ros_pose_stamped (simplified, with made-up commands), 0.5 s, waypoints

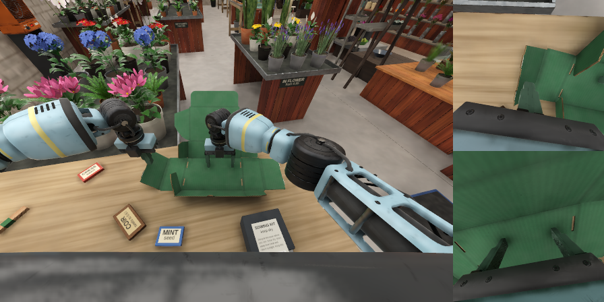R 545 26 16, -18 0 -98, 0 -100 0, 90. L 509 290 91, 1 0 -100, 1 -100 0, 0. Base. Head 0 50. Camera 171 -1 548, 64 0 -76, 0 -100 0
right_pose: {position: {x: 0.5448, y: 0.0257, z: 0.0163}, orientation: {x: -0.996, y: -0.002, z: 0.089, w: 0.000}}
right_gripper: {position: 0.0902}
left_pose: {position: {x: 0.5092, y: 0.2903, z: 0.0905}, orientation: {x: 1.000, y: 0.003, z: 0.004, w: 0.002}}
left_gripper: {position: 0.0000}
base: {forward: 0.0000, left: 0.0000, turn_left: 0.000}
head: {pan: 0.001, tilt: 0.871}

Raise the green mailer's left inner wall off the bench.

right_pose: {position: {x: 0.5426, y: 0.0253, z: 0.0085}, orientation: {x: -0.996, y: -0.002, z: 0.093, w: 0.000}}
left_pose: {position: {x: 0.5023, y: 0.3332, z: 0.0806}, orientation: {x: 0.986, y: 0.003, z: 0.008, w: 0.168}}
left_gripper: {position: 0.0401}
